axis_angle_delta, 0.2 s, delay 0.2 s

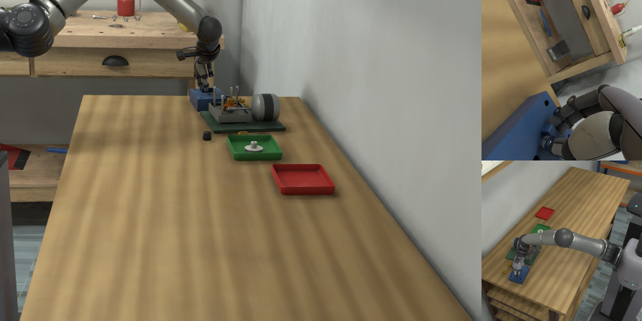R 325 -570 49, 4 -16 -99, 97 25 -1, 10, tips 13 27 105, 20 50 105, 5 50 106, -8 36 47. Base. Camera -1640 -605 549, 94 -4 -34, -2 -100 4

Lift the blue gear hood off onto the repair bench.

position: 0.0 0.0 0.1; gripper: 1.5; thumb: 0.0 -0.1 0.0; index: 0.0 0.4 0.0; middle: 0.0 0.2 0.0; ring: 0.0 0.0 0.0
base: 0.0 0.0 0.0
